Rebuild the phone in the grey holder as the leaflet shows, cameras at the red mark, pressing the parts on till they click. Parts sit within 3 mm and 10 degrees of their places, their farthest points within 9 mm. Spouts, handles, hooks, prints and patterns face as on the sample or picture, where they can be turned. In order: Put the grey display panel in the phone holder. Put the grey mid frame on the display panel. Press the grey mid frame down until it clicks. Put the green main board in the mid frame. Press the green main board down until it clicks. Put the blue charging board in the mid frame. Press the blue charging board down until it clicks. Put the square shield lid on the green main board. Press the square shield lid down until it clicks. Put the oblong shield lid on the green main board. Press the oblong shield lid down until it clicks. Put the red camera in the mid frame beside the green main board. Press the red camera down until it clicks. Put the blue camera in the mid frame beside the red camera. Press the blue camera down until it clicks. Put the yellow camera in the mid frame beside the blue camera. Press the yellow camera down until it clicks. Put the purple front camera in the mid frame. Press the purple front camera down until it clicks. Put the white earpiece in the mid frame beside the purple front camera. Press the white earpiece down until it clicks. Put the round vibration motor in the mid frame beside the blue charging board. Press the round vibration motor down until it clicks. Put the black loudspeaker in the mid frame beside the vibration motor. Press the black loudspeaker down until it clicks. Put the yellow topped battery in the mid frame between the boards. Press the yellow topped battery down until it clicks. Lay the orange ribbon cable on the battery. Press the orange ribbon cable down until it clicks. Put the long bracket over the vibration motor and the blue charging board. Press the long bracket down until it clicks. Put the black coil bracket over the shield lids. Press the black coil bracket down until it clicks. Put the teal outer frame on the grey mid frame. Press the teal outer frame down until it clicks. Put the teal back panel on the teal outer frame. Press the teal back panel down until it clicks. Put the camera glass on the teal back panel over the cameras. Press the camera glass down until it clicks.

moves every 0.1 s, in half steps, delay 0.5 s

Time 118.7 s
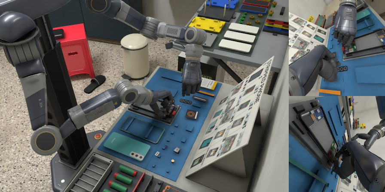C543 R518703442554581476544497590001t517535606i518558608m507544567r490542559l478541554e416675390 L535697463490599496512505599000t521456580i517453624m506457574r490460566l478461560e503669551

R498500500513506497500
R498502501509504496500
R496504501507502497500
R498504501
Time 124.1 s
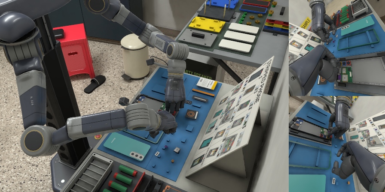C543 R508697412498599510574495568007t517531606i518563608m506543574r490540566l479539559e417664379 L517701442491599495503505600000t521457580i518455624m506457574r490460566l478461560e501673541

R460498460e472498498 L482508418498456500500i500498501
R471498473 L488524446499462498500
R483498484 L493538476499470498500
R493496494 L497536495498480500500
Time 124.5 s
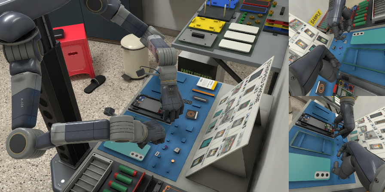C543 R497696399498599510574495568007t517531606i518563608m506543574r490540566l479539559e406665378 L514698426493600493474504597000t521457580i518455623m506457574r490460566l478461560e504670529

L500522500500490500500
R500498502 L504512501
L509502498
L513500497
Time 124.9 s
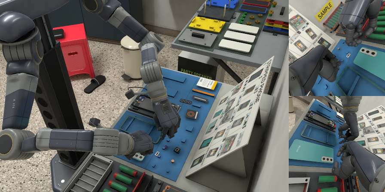C543 R488696389498599510573495568007t517531606i518563608m506543574r490540566l479539559e399665378 L510701408496600491446505584000t521456580i518453624m506457574r490460566l478461560e502668512

L515500495i499498501
L515500497
L511498498i499497501
L504488501i499497501
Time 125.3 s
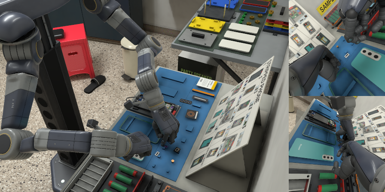C543 R487696388498599510574495568007t517531606i518563608m506543574r490540566l479539559e398664378 L511706407496599491438505579000t521456580i518453624m506457574r490460566l478461560e499670511

L497476505498502500500i499496501
L496468518498514500500i500499500
L501468533500530500500i500501500
L507474549500546500500i500499500
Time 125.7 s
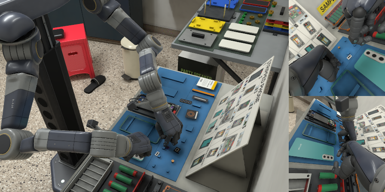C543 R487696388498599510574495568007t517531606i518563608m506543574r490540566l479539559e398664378 L514706406496600491438505579000t521456580i517454624m506457574r490460566l478461560e500669510

L512480556500558500500e526490555
L512484552500556500500i500499500e524486547
L510486544500548500500i500501500e517486533
L507490532500534502500i500502499
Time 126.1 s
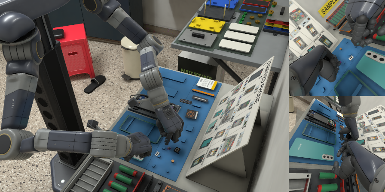C543 R487696388498599510573495568007t517531606i518563608m506543574r490540566l479539559e398664378 L514702407496599491442506581000t521456580i517453624m506457574r490460566l478461560e501669511

L505494522500522502500i500501500
L502496511i500499500
hold
hold
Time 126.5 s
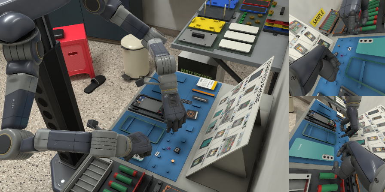C543 R487696388498599510573495568007t517531606i518563608m506543574r490540566l479539559e398665377 L516698417493600493476505597000t521456580i517452624m506457574r490460566l478461560e506667522

R506500508499498498500i500499499 L505500514500502498500
R517502514495498495500t501503499i501497498r500500499l500500499 L510500527500504498500i500498501
R532504522493498494500t501500500i500499499r500501500l501500500 L518500545500504500500
R545506529491498494500t500503499i500497499r500500499 L525500561500506502500
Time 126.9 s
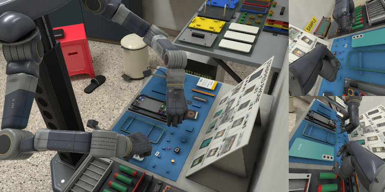C543 R487696388498599510573495568007t517531606i518563608m506543574r490540566l479539559e398665377 L517697422491599494494506600000t521456580i517452625m506457574r490460566l478461560e507666525

R560508534488496489500t500505499i500495499m500500497r500500497l500501498 L533500580500508500500
R570512541485496486500t501507497i501493497r500500497l500500497e549496501 L538500591500508500500e492504560
R575512546483496486500t500498501i500501501m500500501r500500501l500500501e553492502 L543500598500510500500
R572514544483496486500i499504502r500500502l500500502 L542500600502510500500
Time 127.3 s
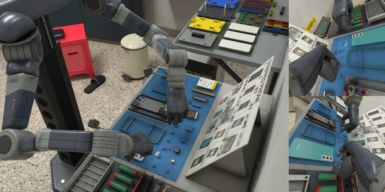C543 R489696389499600509573495568006t517531606i518563607m506543574r490540566l479539559e399665378 L518697424492600494495505600000t521456580i518454624m506457574r490460566l478461560e507666527

R558522534487496487500l500500502 L543500598502510500500
R538530521488496489500t500498501r500500501 L540500593502510500500
R519530508492496492500 L534500582500508500500
R505522503495498495500 L528500566500506500500e497492530
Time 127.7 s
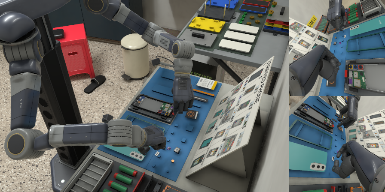C543 R502698396506600500571495571000t518536604i519558606m506543571r490540563l479539557e408665378 L525697440492599494500506600000t521456580i518452625m506457574r490460566l478461560e505669538

R498512500 L520500548502504500500
L513498532502504500500
L505498515
hold
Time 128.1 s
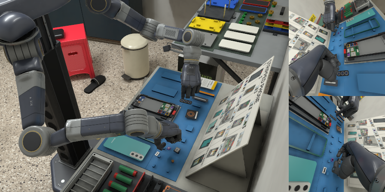C543 R515703402515598490568497573005t517532606i518561608m506543574r490540566l479539559e416665380 L535697462491600496508505600000t521456580i518452625m506457574r490460566l478461560e502670550

hold
hold
hold
hold
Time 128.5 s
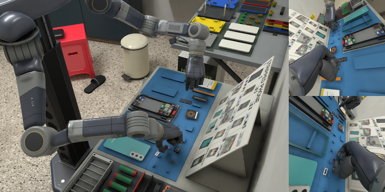C543 R516707403517598488567497574005t518532606i518562608m506543574r490540566l479539559e416667381 L540697473491599496512505599000t521456580i518452625m506457574r490460566l478461560e501668555

hold
L498498500
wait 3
R500502500
R500506500
R500510500500502500500
R500514500
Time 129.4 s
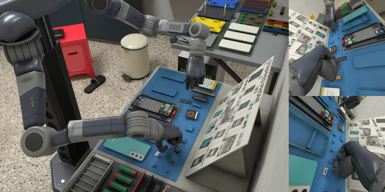C543 R516707403517598488567497574005t518532606i518562608m506543574r490540566l479539559e416667381 L540697473491600496512505599000t521456580i518452625m506457574r490460566l478461560e501668555

R500512500
R500508498
hold
R498500501
hold
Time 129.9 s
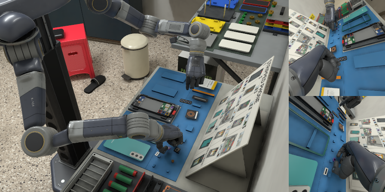C543 R516708402517598488568497574005t518532606i518562608m506543574r490540566l479539559e416667382 L540697473491600496512505599000t521456580i518452625m506457574r490460566l478461560e501668555

hold
Rt500504500i501496500
Rt500505500
Ri501495500
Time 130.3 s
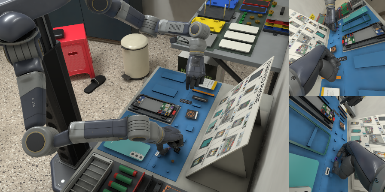C543 R517710402517598488568497573005t518532606i518561608m506543574r490540566l479539559e416668382 L540697473491600496512505599000t521456580i518452625m506457574r490460566l478461560e501668555

R498500500i500495500
Rt500499499i500499499
Rt500502498i500497498m500500498r500501498l500500498
Rm500500497r500500497l501500497 L500500500
Rt501504498i501496499m500500497
Rm500500497r500500497l501501497 L498498500
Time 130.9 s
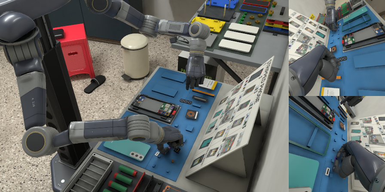C543 R517710402517598488568497573000t517536607i519559608m506543574r490540566l479539559e416668382 L540697473491600496512505599000t521456580i518452625m506457574r490460566l478461560e501668555

Rm500500497r500500497
Ri500496498m500500497l500500498
R498498500m500500497r500500497l500500498
R498490501500498500500
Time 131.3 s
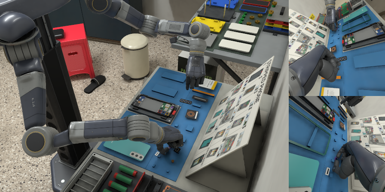C543 R517710402517598488568497573001t517535606i518558607m506543572r490540564l479539558e416668383 L540697473491600496512505599000t521456580i518452625m506457574r490460566l478461560e501668555

R498478501m500500497r500501497l500501498
R499458506500496498500
R501448515500492500500e514474485
R504458544500490500500m500501498r499501499l500501499e523478491
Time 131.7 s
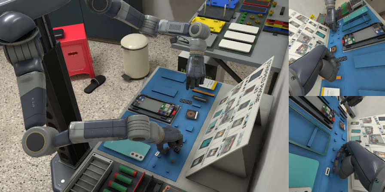C543 R517710402517598488568497573001t518535606i519557608m506543569r490540561l479540555e416668383 L540697473491600496512505599000t521456580i518452625m506457574r490460566l478461560e501668555

R507476576500488500500e530490503
R511490595500488500500e536498513
R511498601500488500500m500501499r500501499e541500516
R509500603500488500500e544500521
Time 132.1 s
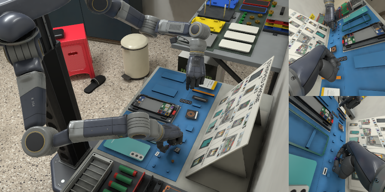C543 R517705402517598488567497575001t518535606i518557608m506543565r491541558l479540552e417667381 L540697473491600496512505599000t521456580i518452625m506457574r490460566l478461560e501668555

R509498601500488500500e546498523
R510498599500488498500e547496525
R509500593500488498500
R508506578500490500500
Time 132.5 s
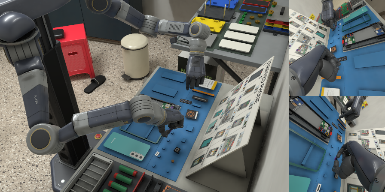C543 R519699417518598490560497580001t518535606i518557608m506544563r490542557l478541552e422664381 L540697473491600496512505599000t521456580i518452625m506457574r490460566l478461560e501668555

R507514557500490500500
R503518530500492498500
R500520508502494499500
R500512500
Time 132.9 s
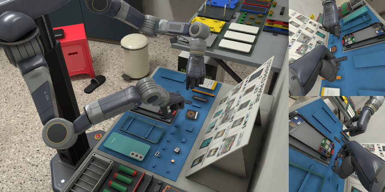C543 R521700439519598491552498585001t518535606i518557608m506545563r490542556l478541551e432663386 L540697473491600496512505599000t521456580i518452625m506457574r490460566l478461560e501668555

R498504500500500500500
hold
hold
hold
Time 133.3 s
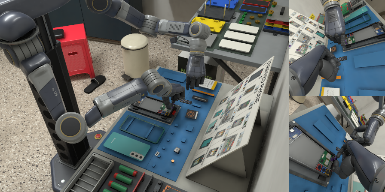C543 R523702452520598492546498589001t518535606i518557608m506545563r490542556l478541551e439664391 L540697473491599496512505599000t521456580i518452625m506457574r490460566l478461560e501668555

hold
hold
R499498498
hold
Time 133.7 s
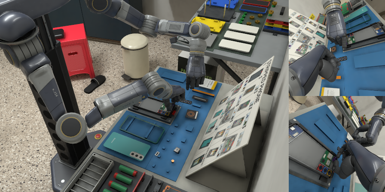C543 R523704452520598493545497589001t518535606i518557608m506545563r490542556l478541551e438664392 L540697473491600496512505599000t521456580i518452625m506457574r490460566l478461560e501668555

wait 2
R498500500500498500500
R498500501500496502500
R500500502500494502500
R500502502501494502500
R500504502501494502500
R498504501500496502500
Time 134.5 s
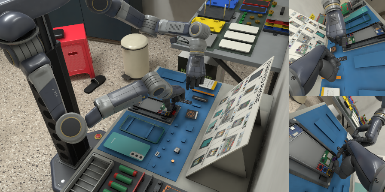C543 R523704451520598493545497589001t518535606i518557608m506545563r490542556l478541551e438664391 L540697473491599496512505599000t521456580i518452625m506457574r490460566l478461560e501668555

R498502500
hold
hold
Rt500502499i500498499
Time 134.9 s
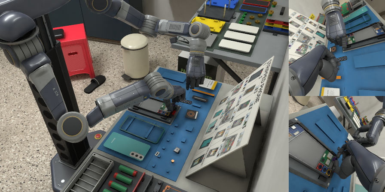C543 R524705452518598494542498591001t518535606i518557608m506545563r490542556l478541551e440664392 L540697473491600496512505599000t521456580i518452625m506457574r490460566l478461560e501668555

Rt499500500i500499500
Rt500498500i500502500
Rt500497500i499503500
Rt500495500i499505500
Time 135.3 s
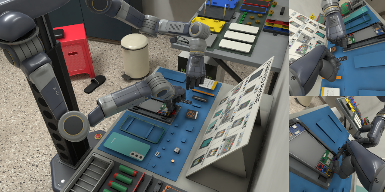C543 R524705452518598494540498592001t518535606i518557607m506545563r490542556l478541551e440664392 L540697473491600496512505599000t521456580i518452625m506457574r490460566l478461560e501668555

Ri499506500m500499503r500499502l500499502
Ri499506500m500499507r500499504l500499504
Ri499505501m500498507l500499503
Rm500499507r500499506l501498503
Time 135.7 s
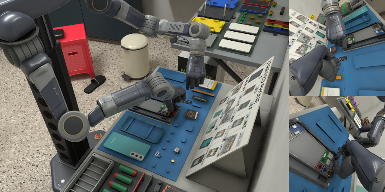C543 R524705452518598494540498592003t517534606i518558607m506545563r490542556l478541551e440664392 L540697473491599496512505599000t521456580i518452625m506457574r490460566l478461560e501668555

Ri500500501m500500505l501498503
R496492499i500498500r500499505l501499503 L495500497
R496482499500502498500r500500502 L488500489
R493476486499504496500m500500501r500500502l500500502 L479500477
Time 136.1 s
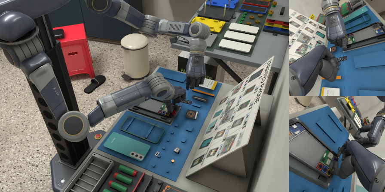C543 R524705452518598494540498592010t517530606i518565607m506544567r490541559l478540554e440664392 L540697473491599496512505599000t521456580i518452625m506457574r490460566l478461560e501668555

R484478463497504493500e473496475 L469500464
R473484438498506491500e452502466 L458502451
R466492418498506491500e436512467 L451502439
R462498407498506491500e426518473 L451502439
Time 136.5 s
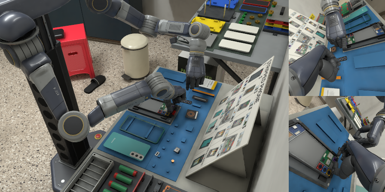C543 R524704452518598494540498591010t517529606i517565608m506543573r490540565l479539558e440664392 L540697473491599496512505599000t521456580i518452625m506457574r490460566l478461560e501668555

R461500405498506491500e423516478 L455502448
R461500403498506491500e422514482 L464502461
R459500402498508491500e425512487 L475500474
R461500405496508491500 L487500485
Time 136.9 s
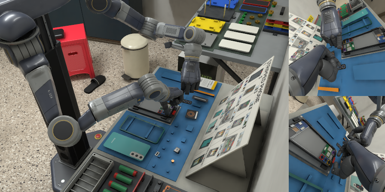C543 R520700442523597492544497590010t517529606i517565608m506543574r490540566l479539559e434663387 L533698464491599496512505599000t521456580i518452625m506457574r490460566l478461560e501670552

R462500407496506491500
R468506417498506491500
R477516433497506493500
R488524456497506493500
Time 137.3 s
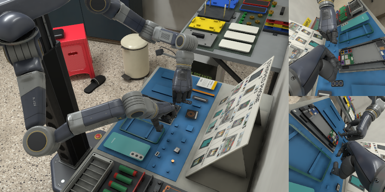C543 R512700420529595489548495588010t517529606i517565608m506543574r490540566l479539559e417667382 L524699453491600496512505599000t521456580i518452625m506457574r490460566l478461560e501671547

R498524481497504495500e488508507
R503518497497502497500
R502508500
hold
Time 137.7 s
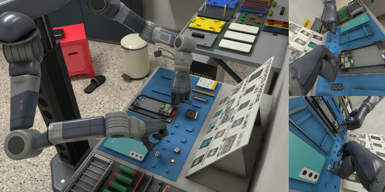C543 R505702401535592486552493585010t517529606i517565608m506543574r490540566l479539559e402670382 L524699452491600496512505599000t521456580i518452625m506457574r490460566l478461560e502671545

hold
hold
hold
hold
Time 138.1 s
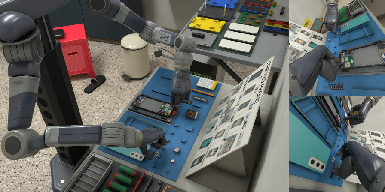C543 R505706397538591483554493584010t517529606i517565608m506543574r490540566l479539559e398673384 L524699452491600496512505599000t521456580i518452625m506457574r490460566l478461560e502671546

R499498504
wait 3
R500502500 L495504505
R502506500 L494510507
R502510500 L494516507
R502514499 L497520505
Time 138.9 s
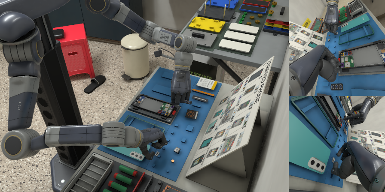C543 R505706397538591483554493584010t517529606i517565608m506543574r490540566l479539559e398673384 L524699452491600496512505599000t521456580i518452625m506457574r490460566l478461560e502671546

R502512499 L499520506
R502508500 L499518506i499499500
L501518506
hold
Li500499500
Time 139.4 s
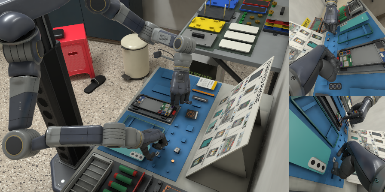C543 R505708397538591483554493584010t517529606i517565608m506543574r490540566l479539559e399673385 L523701453491600496512505599000t521456580i518452625m506457574r490460566l478461560e500673546

hold
hold
hold
L501516506
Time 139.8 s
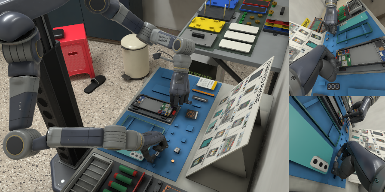C543 R506710396538591483554493584009t517529606i517565608m506543574r490540566l479539559e399674385 L523702453491599495512506599000t521456580i517454624m506457574r490460566l478461560e499674547

R503500503
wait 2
Rt501500501 Li499498501
hold
Rt500504501i500496500 Li499497501
Rt500505500i501495500 Li499496501
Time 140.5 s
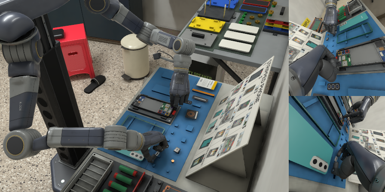C543 R506710396538591483554493584010t517529606i517565608m506543574r490540566l479539559e400674385 L523702453491599495512506599000t521456580i518454624m506457574r490460566l478461560e499674546

Ri501495500 Li499496501
Ri501495500 Li499495501
Rt500499499i500498499
Rt501502498i501496498m500500498r500500498l500501499
Rt501503497i501496497m500500497r500500497l501501497
Rt500502498i500498498m500500497 Li498494501
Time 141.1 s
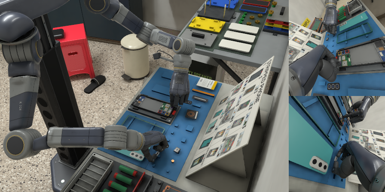C543 R506710396538591483554493584005t517532607i518561608m506543574r490540566l479539559e400674385 L523702453491599495512506599000t521456580i517454624m506457574r490460566l478461560e499674547

Ri500497498m500500497r500500497l501501497
Rt500501499m500500497r500500497
Ri500498499m500500497r500500497l500500498
R500498500r500501498l500500499
R500490500m500501499 L501508504i498493502
